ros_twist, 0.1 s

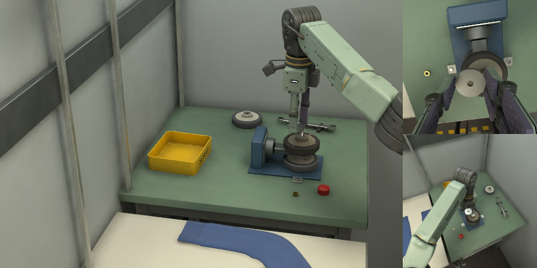R 700 -89 140, 0 -1 -100, -24 -97 1, 39. Camera 726 1209 766, 14 -88 -45, -99 -14 -3

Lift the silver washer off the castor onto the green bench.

twist: {linear: {x: 0.124, y: 0.177, z: -0.017}, angular: {x: 0.00, y: 0.00, z: 0.00}}
gripper: {position: 0.030}
